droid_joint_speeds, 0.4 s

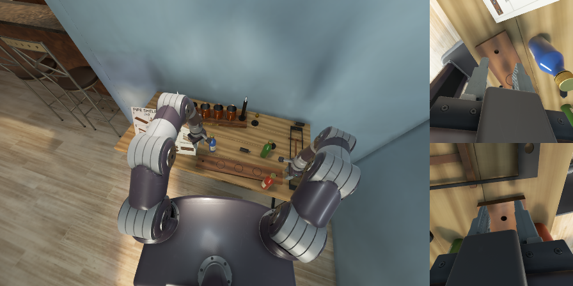R joints 31 64 31 69 1 15 64, 406 -397 75, 0 1 -100, -99 11 0, 40. L joints -5 52 27 73 0 27 49, 504 150 172, 1 0 -100, 70 -72 0, 40. Torso joints 887. Base. Camera 13 6 970, 54 5 -84, 9 -100 0

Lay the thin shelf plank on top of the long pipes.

[0.00, 0.00, 0.00, 0.00, 0.00, 0.00, 0.00, 0.57, 0.11, 0.41, 0.10, -0.21, -0.01, -0.30, 1.15, 0.58, 0.000, 0.000, 0.000, 0.000]
